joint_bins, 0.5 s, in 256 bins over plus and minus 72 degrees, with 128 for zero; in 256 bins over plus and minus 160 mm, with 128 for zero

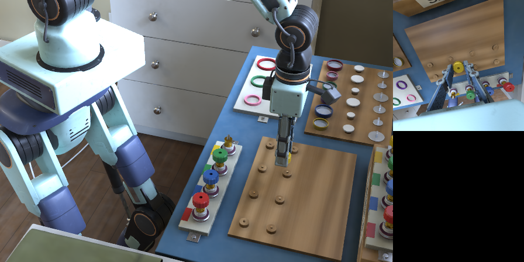R joints -11 37 5 102 -4 41 -3, 518 127 99, 1 0 -100, 36 -93 0, 31. Torso joints 373. Base. Camera 949 -699 873, -49 61 -62, 78 63 0

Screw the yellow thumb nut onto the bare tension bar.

122 107 129 165 128 111 137 35 128 128 128 128
